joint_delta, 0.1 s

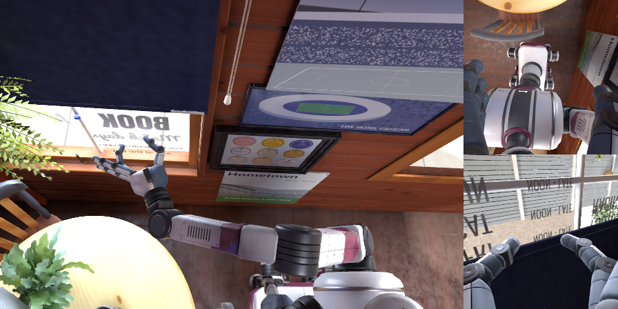R joints 151 -10 -15 87 89 52 -143, 701 -469 1243, 43 -90 -9, 90 44 0, 50, tips 0 -35 145, 23 103 129, 0 32 147, -23 103 129. L joints 163 -5 76 51 153 115 -27, 385 -56 1384, 0 0 -100, 0 -100 0, 126, tips 0 76 145, 23 -74 147, 0 -74 147, -23 -74 147. Torso joints 175. Camera 545 -104 2163, -10 -36 -93, -99 -1 11

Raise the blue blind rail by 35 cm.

R494494517486514519488499t500500500i500500500m500500500r500500500 L500500500500500500500500
